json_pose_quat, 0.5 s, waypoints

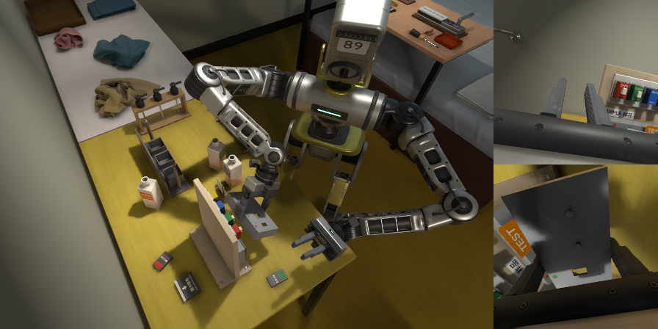R 447 -121 112, 56 -9 -82, -69 50 -53, 87. L 546 62 212, 77 -52 35, -56 -83 0, 28. Base. Camera 907 71 995, -56 -25 -79, -41 91 0
{"right": {"position": [0.447, -0.121, 0.112], "rotation": [0.233, -0.467, 0.833, -0.186], "gripper": 0.087}, "left": {"position": [0.546, 0.062, 0.212], "rotation": [0.241, 0.543, -0.166, 0.787], "gripper": 0.028}, "base": [0.000, 0.000, 0.000]}

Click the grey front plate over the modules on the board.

{"right": {"position": [0.473, -0.131, 0.179], "rotation": [0.352, -0.455, 0.704, -0.416], "gripper": 0.077}}
